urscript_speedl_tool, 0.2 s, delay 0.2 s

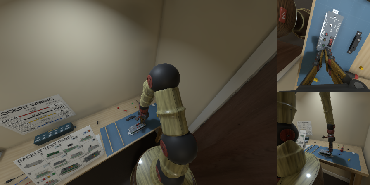R 42 853 439, 0 100 0, -76 0 65, 8. Base. Camera 1774, 0 71 71, 100 0 0

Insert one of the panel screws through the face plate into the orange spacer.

speedl(in_tool([0.001, -0.001, 0.011, 0.00, 0.00, 0.00]), a=5)
rq_move(245)
set_base([0.000, 0.000, 0.00])
